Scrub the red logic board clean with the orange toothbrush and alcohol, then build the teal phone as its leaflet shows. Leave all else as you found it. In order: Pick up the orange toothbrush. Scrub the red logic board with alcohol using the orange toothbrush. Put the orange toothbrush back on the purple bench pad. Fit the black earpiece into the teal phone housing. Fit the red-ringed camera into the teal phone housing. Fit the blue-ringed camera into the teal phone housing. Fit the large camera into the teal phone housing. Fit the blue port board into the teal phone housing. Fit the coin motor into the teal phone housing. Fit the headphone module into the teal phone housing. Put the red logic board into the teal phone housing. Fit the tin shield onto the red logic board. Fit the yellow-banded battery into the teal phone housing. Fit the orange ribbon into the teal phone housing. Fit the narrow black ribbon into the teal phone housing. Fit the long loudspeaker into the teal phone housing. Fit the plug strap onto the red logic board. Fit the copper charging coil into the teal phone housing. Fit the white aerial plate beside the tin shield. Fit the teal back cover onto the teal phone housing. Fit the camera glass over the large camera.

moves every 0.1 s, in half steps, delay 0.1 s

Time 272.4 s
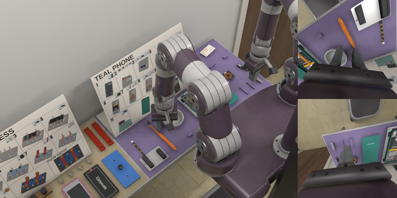C554 R589830516499600500423500436000e593703506 L498840462500600501400501491037e509714448

L408500444498438500507
L410504443500438502500
L419510448498442502500
L449522465498462502500
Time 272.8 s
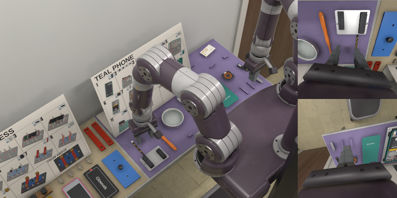C554 R589830516499600500423500436000e593703506 L479840451501600501415501448044e495715438

L479530484
L495520495
hold
hold
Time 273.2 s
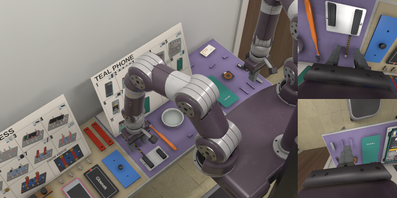C554 R589830516500600500423500436000e593703506 L474845448500600500421500438044e489720436

hold
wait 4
L502500500
hold
hold
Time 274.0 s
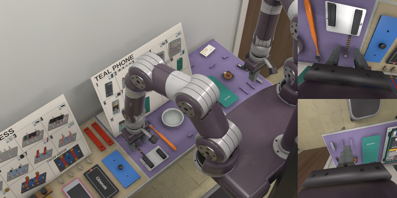C554 R589830516500600500423500436000e593703506 L474845448500600500421500438044e489720436

hold
L502510498500500500472
L503520495
L503522495
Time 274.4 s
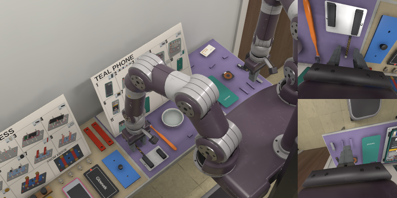C554 R589830516500600500423500436000e593703506 L474847447500600500421500438023e489721436

L502520498
hold
L502502498
hold
hold
